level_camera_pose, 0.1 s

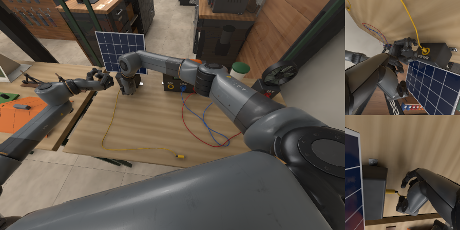R -286 488 494, -76 50 42, 31 84 -44, 11, tips 17 27 107, 26 66 109, 6 44 75, -13 40 67. L -329 369 473, 29 -15 95, -88 -42 20, 11, tips 17 -27 108, 26 -66 109, 6 -44 75, -13 -40 67. Base. Head -14 58. Camera 545, 0 85 53, 100 0 0
R429622374424550542531584456011t500500500i500500500m500500500r500500500 L418592368529485595412458520011t500500500i500500500m500500500r500500500 B500500500 E500500

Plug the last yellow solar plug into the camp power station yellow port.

R432616366426552543531583453011i501500500r500500499 Lt499500500
